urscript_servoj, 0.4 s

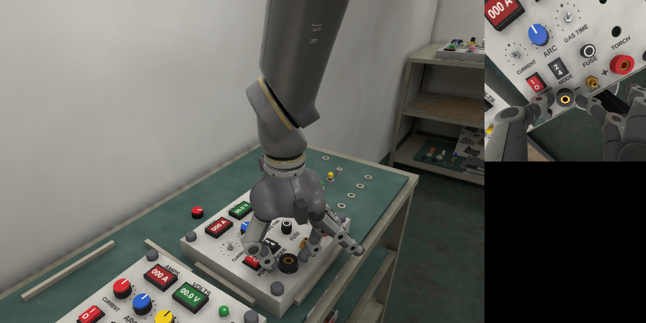R joints -65 53 -44 128 63 40 76, 415 150 82, -2 -4 -100, -56 -83 5, 37, tips 0 -32 176, 30 112 166, 0 29 178, -30 115 165. Torso joints 941. Base. Camera 179 510 501, 60 -65 -48, -75 -66 -5
servoj([-1.1336, 0.9249, -0.7725, 2.2423, 1.1056, 0.6958, 1.3284])
rq_move(192)
set_thumb([0.000, -0.032, 0.176])
set_index([0.030, 0.112, 0.166])
set_middle([0.000, 0.029, 0.178])
set_ring([-0.030, 0.115, 0.165])
set_torso([0.941])
set_base([0.000, 0.000, 0.0000])

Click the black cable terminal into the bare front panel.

servoj([-1.1494, 0.8828, -0.8040, 2.2625, 1.0592, 0.7129, 1.3427])
rq_move(207)
set_thumb([0.000, -0.028, 0.176])
set_index([0.030, 0.124, 0.156])
set_middle([0.000, 0.025, 0.178])
set_ring([-0.030, 0.125, 0.156])
set_base([0.000, 0.000, -0.0002])
